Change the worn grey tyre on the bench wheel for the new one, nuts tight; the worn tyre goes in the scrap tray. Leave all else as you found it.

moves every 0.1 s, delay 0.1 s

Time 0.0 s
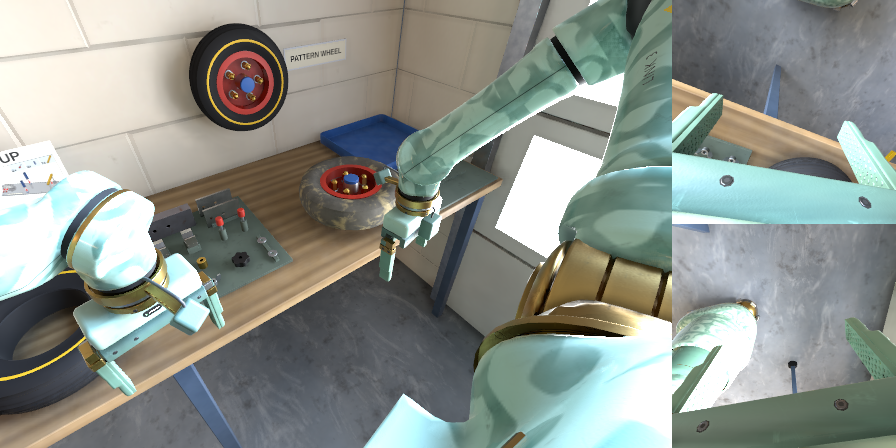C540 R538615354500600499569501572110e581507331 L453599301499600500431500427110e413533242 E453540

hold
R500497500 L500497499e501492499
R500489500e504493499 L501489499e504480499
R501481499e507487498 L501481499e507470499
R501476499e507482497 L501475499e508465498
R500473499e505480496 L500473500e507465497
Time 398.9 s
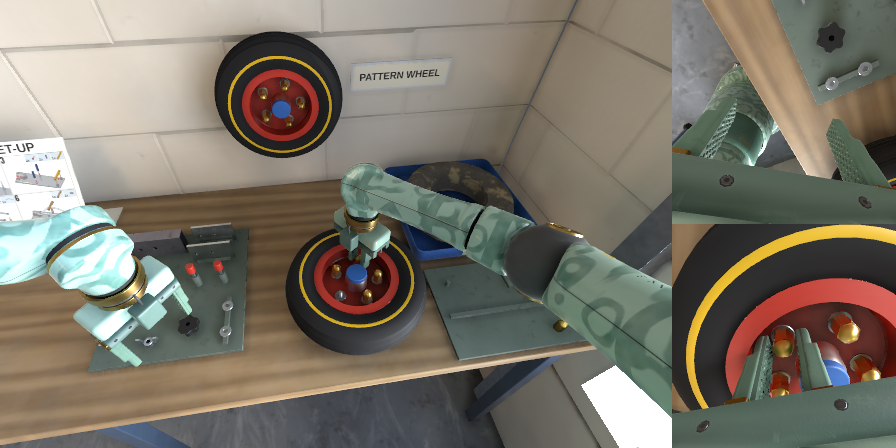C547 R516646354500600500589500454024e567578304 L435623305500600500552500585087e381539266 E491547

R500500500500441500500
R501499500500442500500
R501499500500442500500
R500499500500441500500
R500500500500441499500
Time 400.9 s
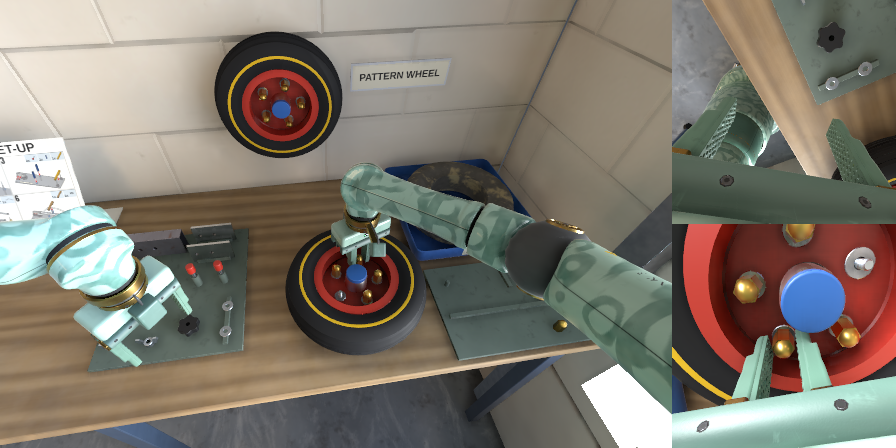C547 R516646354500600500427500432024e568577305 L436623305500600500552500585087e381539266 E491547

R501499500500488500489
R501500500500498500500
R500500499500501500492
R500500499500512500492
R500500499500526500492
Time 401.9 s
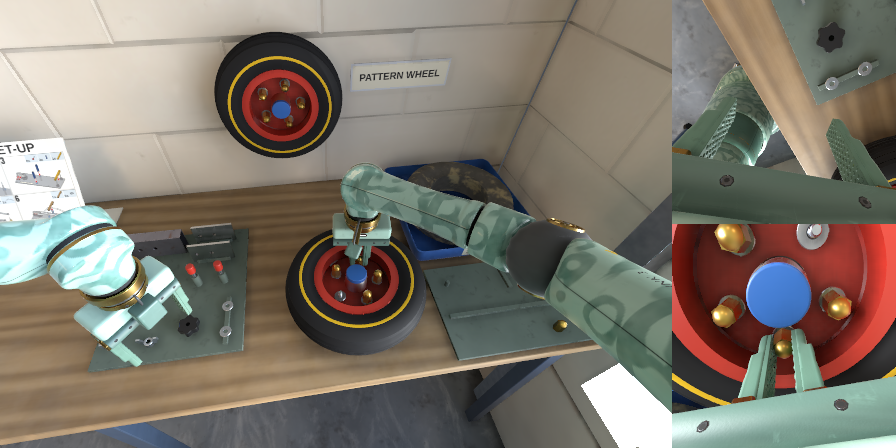C547 R517646354500600500403500523016e568577305 L436623305500600500552500586087e381539266 E491547

R500500499501559500500
R500500499501559500500
R500500499500558500500
R500500499500559500500
R500500499500559500500
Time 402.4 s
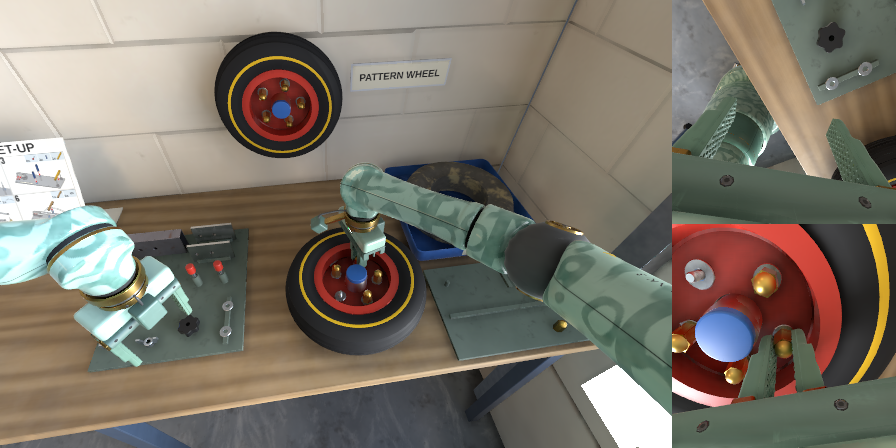C547 R517647354500600500479500598016e567577305 L436623305500600500552500585087e381539266 E491547

R500500499501558500500e501498501
R500500499501558500500
R500500499500559500500
R500500499500559500500
R500500499501559500500
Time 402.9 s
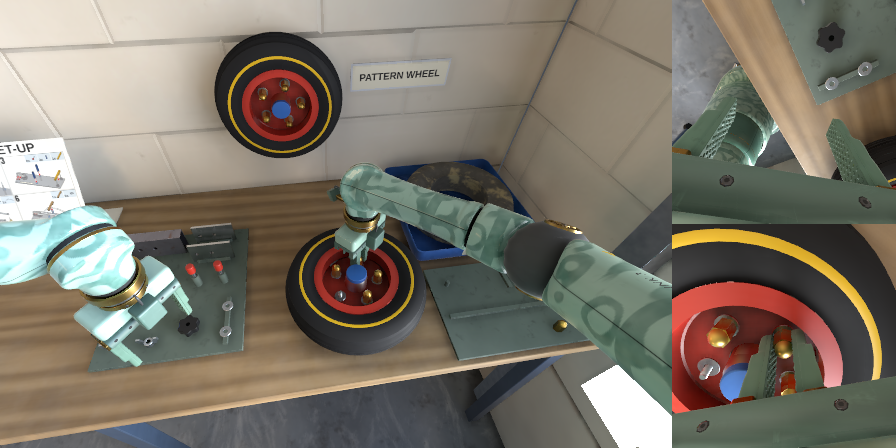C547 R517647354500600499578500562016e567577305 L436623305500600500552500585087e381539266 E491547

R500500499501558500500
R500500499501550500500
R500500499501540500500
R500500499500531500500
R500500499500524500500
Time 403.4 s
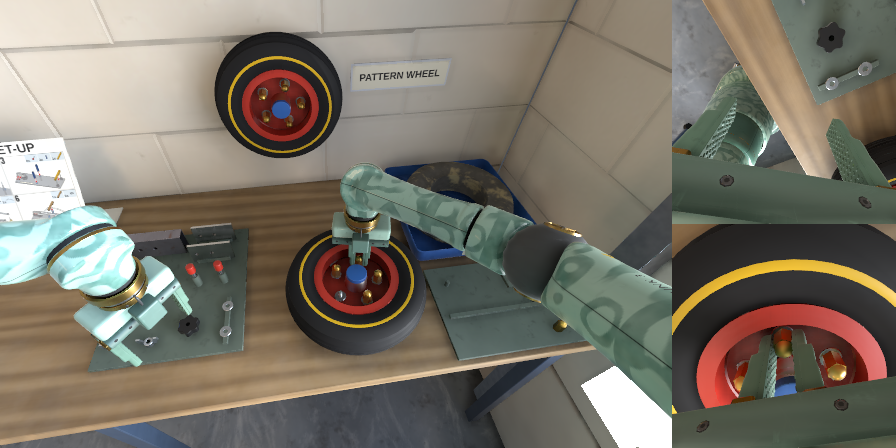C547 R517647354500600499598500480016e567578304 L436623305500600500552500585087e381539266 E491547

R500500499500519500500
R500500499500515500500
R500500499500512500500
R500500499500510500500
Re502498502
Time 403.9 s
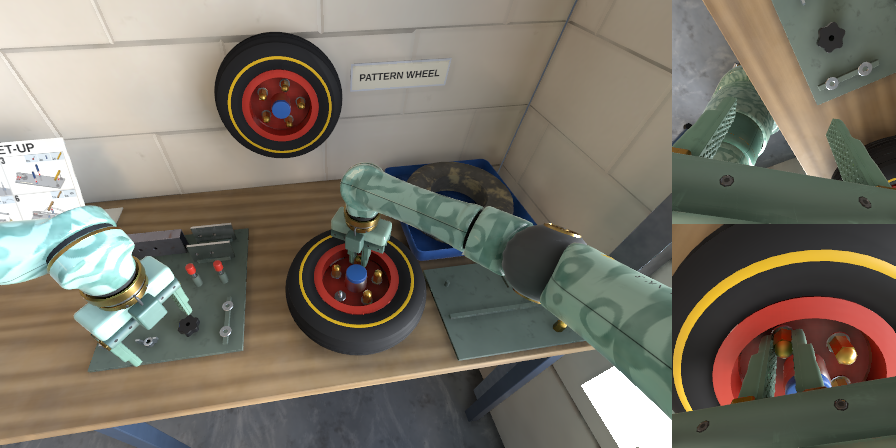C547 R517647354500600499589500455016e567578304 L436623305500600500552500585087e381539266 E491547

hold
R500500499500502500500
hold
hold
R500499499500500500500
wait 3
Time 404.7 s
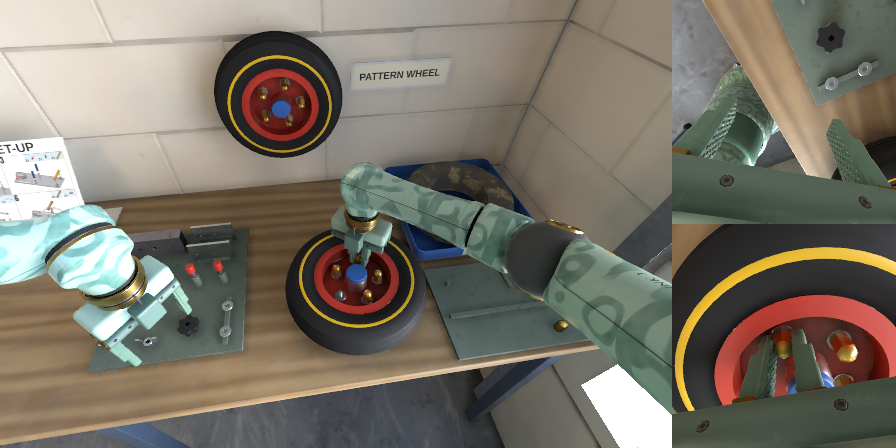C547 R517646354500600499589500454016e568577305 L436623304500600500552500586087e381539266 E491547

R500499499500500500510
hold
hold
R501494500
R500484501
R504473499501496501500
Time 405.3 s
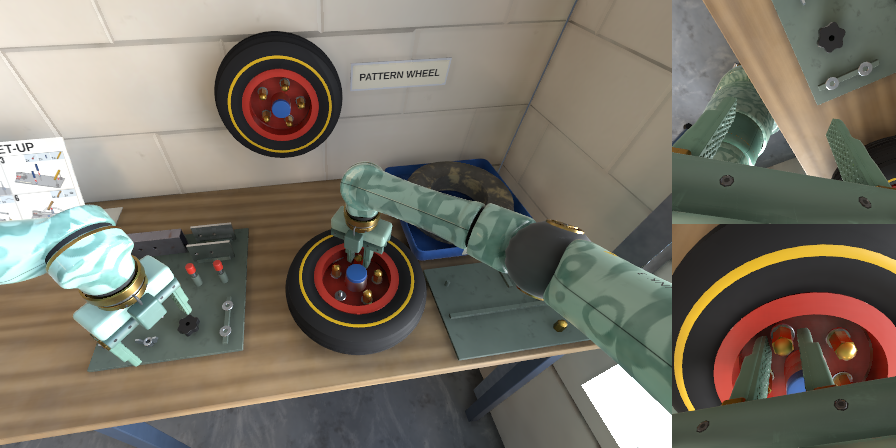C547 R517644354500600499589500454026e569576305 L436623304500600500552500585087e381539266 E491547

R511464496500489501500
R530471491500485500500
R553488486500485499500
R568500481499485500500
R572502480499485500500
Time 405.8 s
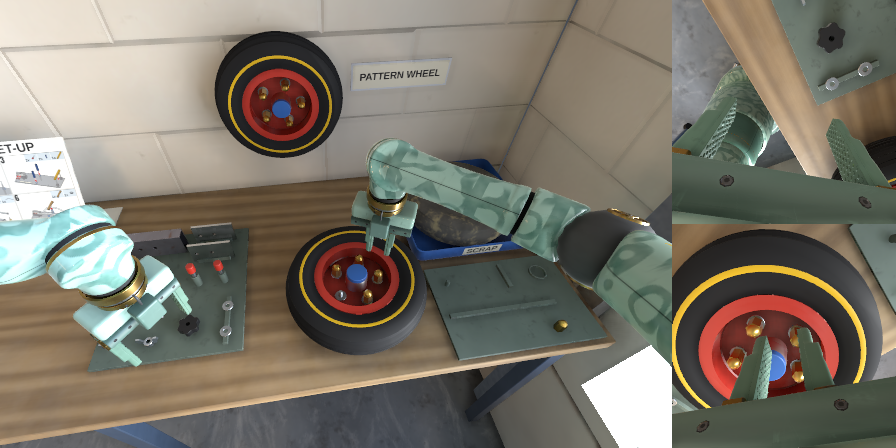C547 R533632349500600501597500474026e593573301 L436623304500600500552500586087e381539266 E491547

R572503479499485499500
R571503479499484499500
R571503479499484500500
R571503480499485500500
R571503480500485499500
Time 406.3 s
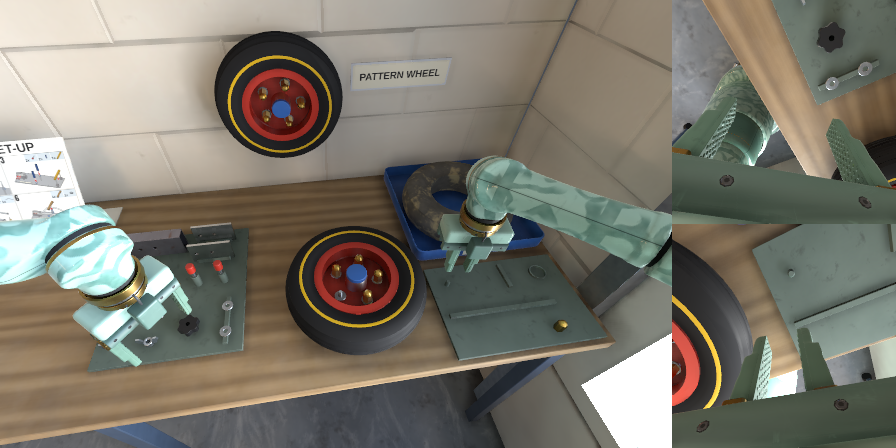C547 R576634337499600500600501506026e621567282 L435623304500600500552500585087e381539266 E491547

R570502480500485499500
R570502480499485500500
R569503480499486500500
R562510482500485499500
R552520485500484499503
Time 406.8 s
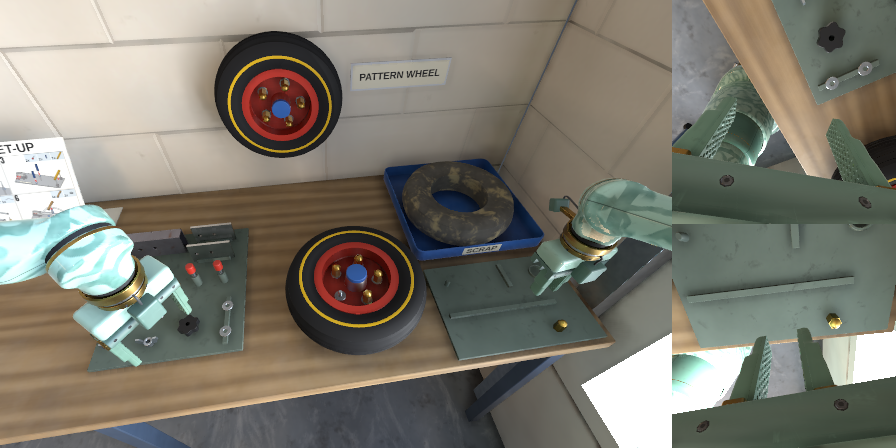C547 R613637327500600500594500533026e635554264 L435623305500600500552500585087e381539266 E491547

R534531490500486500500
R515537496500488500500
R504534499500490499500
R499526500500494499500
R499515500500497500500
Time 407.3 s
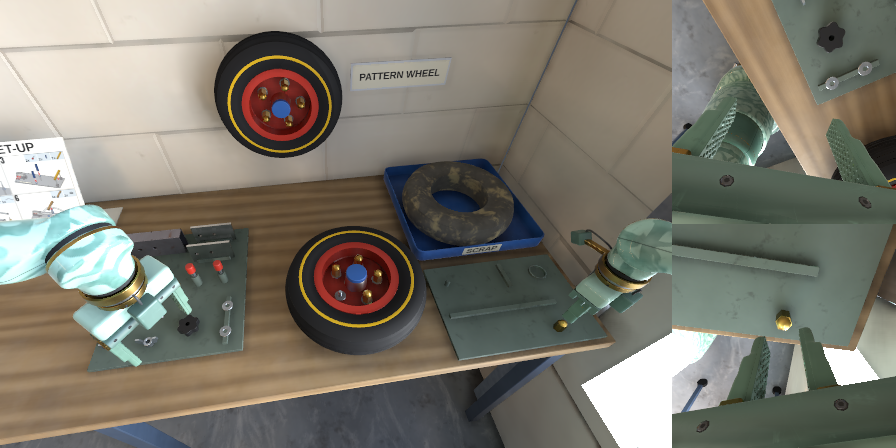C547 R623653324500600499586500551029e634560264 L435623304500600500552500586087e381539266 E491547

hold
hold
R499501499
R499508500
R499516500
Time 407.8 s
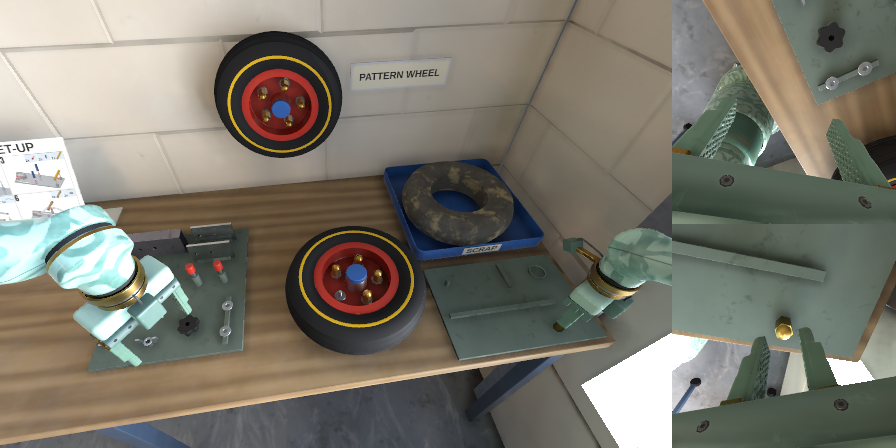C547 R622657324500600499585501553029e633562265 L436623305500600500552500585087e381539266 E491547

R500518500
R500515500
R500508500
hold
hold
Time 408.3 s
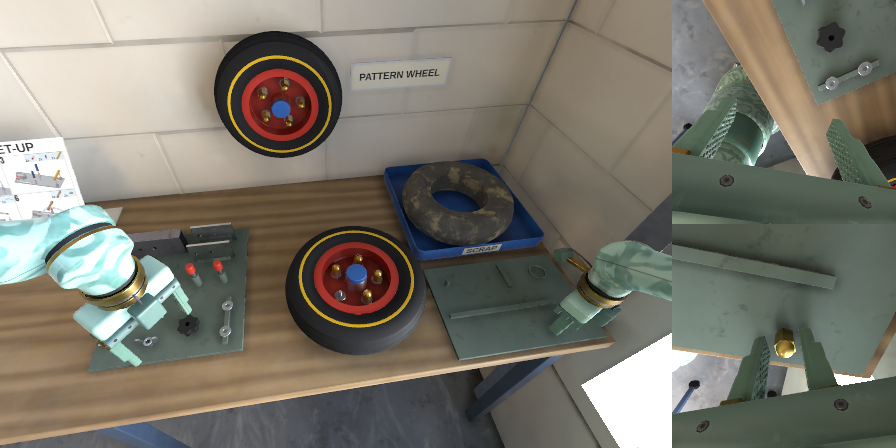C547 R622664324500600499585501553029e631566266 L436623304500600500552500585087e381539266 E491547

R500500500501500499483
hold
R500499499500500500500
hold
hold
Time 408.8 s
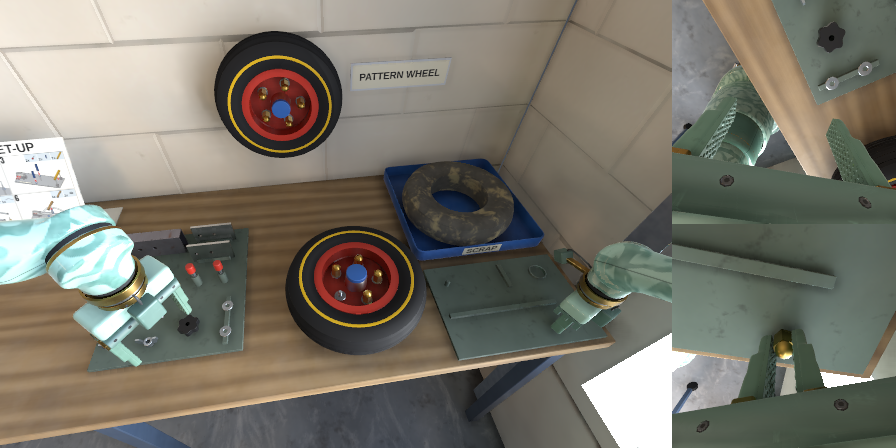C547 R622664324500600500585500553017e631566265 L436623304500600500552500585087e381539266 E491547

R500500500500500500495
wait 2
R500490500
R500478500500497500500
R499464500500487500500
R498454500500475500500
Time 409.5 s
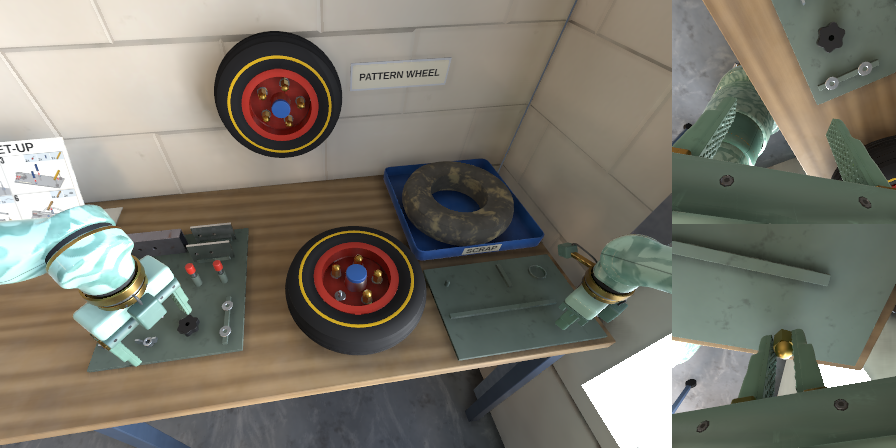C547 R622655324501600500580499560017e634561264 L435623304500600500552500585087e381539266 E491547

R494450500499464500500
R487452500499457500500
R471465502499454500500
R456479504499454500500
R444491505499454500500
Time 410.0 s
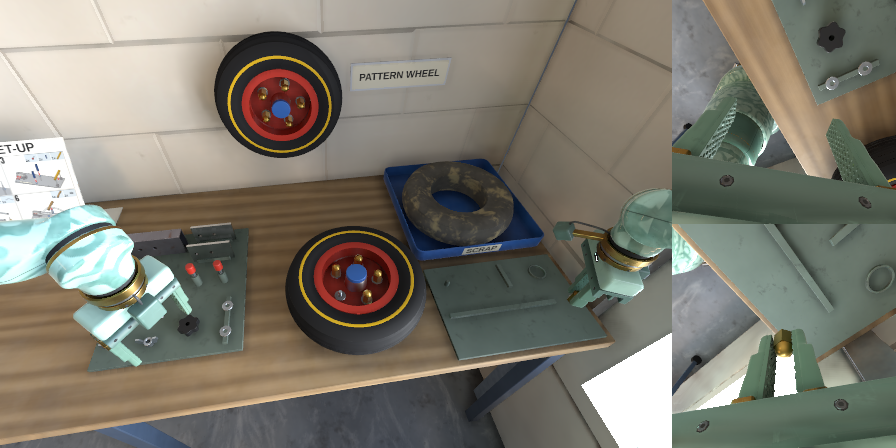C547 R610634325500600500514500599017e636553263 L435623305500600500552500585087e381539266 E491547

R438496506500454500500
R436499506500454500500
R436499505500454500500
R436499505500454500500e473523530
R435499505500454500500
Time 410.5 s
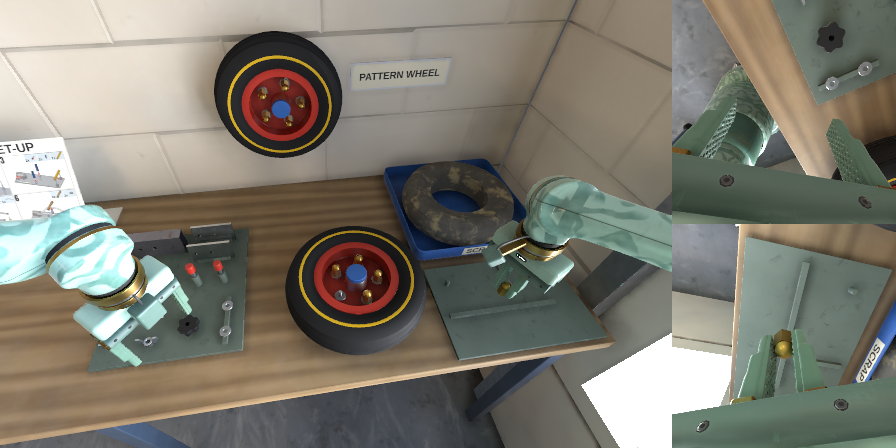C547 R576633328501600500432500573017e625567277 L436623304500600500552500585087e381539266 E491547

R435499505500454501500
R436500505500455501500
R436499505500455500500
R436499505500454500500
R436499504500454500500
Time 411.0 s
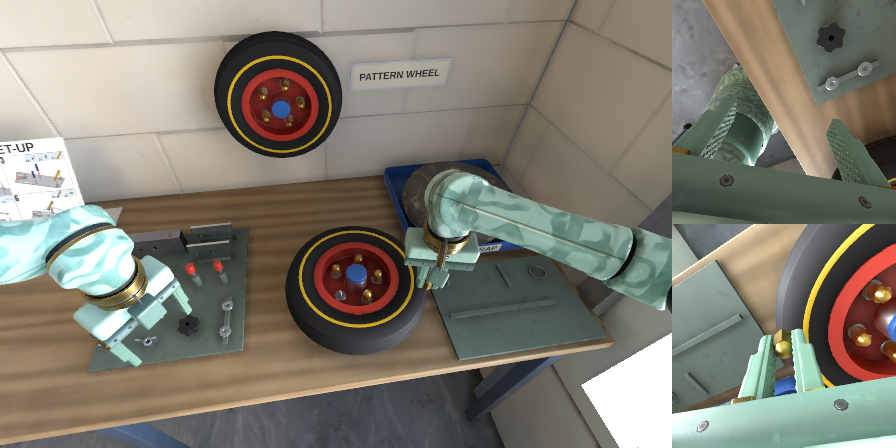C547 R540633331500600500400500493017e602577293 L436623304500600500552500585087e381539266 E491547

R436499504500455500500
R438499505500456500500
R444501504500456501500
R458508503500457501500
R474515502501458501500
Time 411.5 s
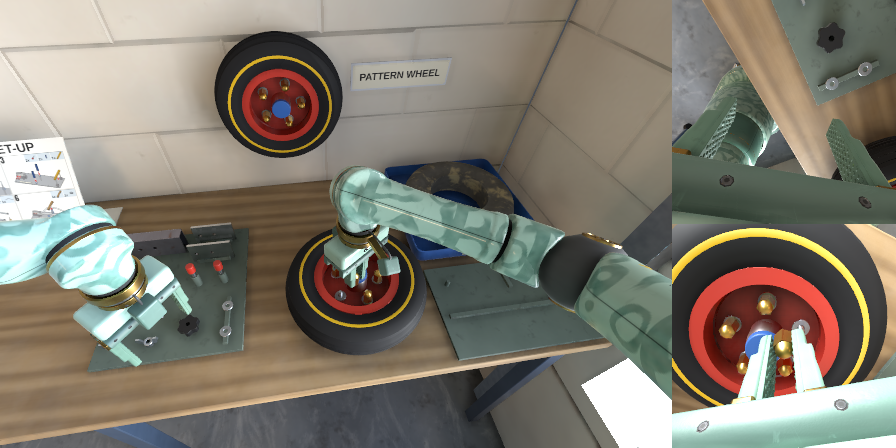C547 R509634334501600499440500420017e574580302 L436623304500600500552500585087e381539266 E491547

R489517500501466501500
R498515499500477500500e495511493
R502509500500488500500
R501503500
hold
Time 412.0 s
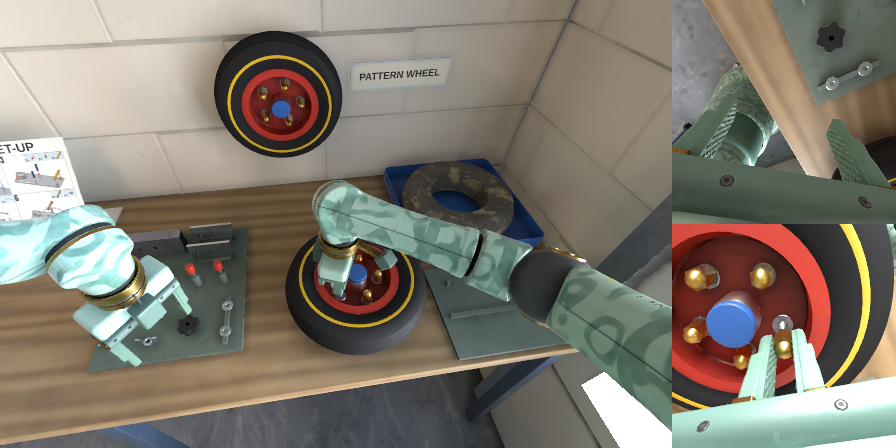C547 R506640334500600500474500403017e570584300 L436623304500600500552500585087e381539266 E491547

hold
R501500499
R502502499
hold
R501502500
hold
R500501499
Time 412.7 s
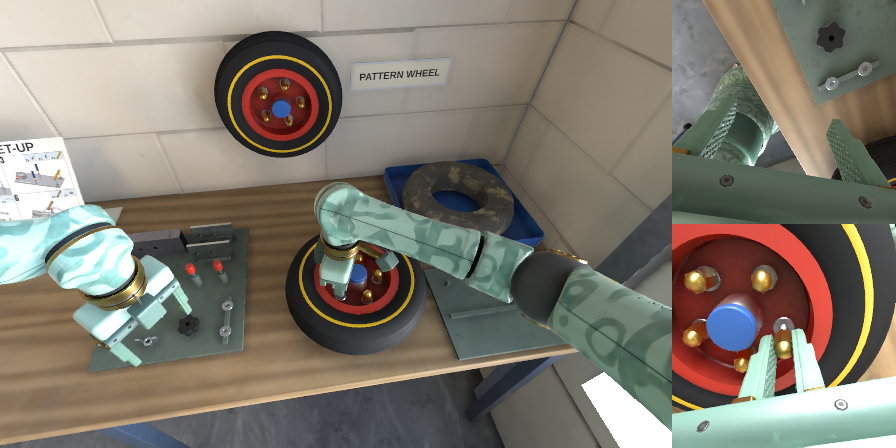C547 R506641334500600500474500403017e570585300 L436623304500600500552500586087e381539266 E491547

R500501499
R500501499
R500501499
R500502500
R500503500
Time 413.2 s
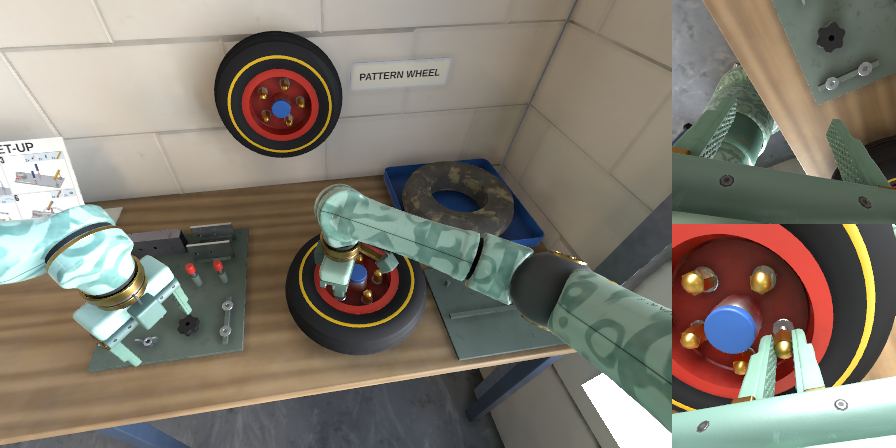C547 R506642334500600500474500403017e570585299 L436623304500600500552500585087e381539266 E491547

R500503500
R500504499
R500504499
R500503499
R500502500
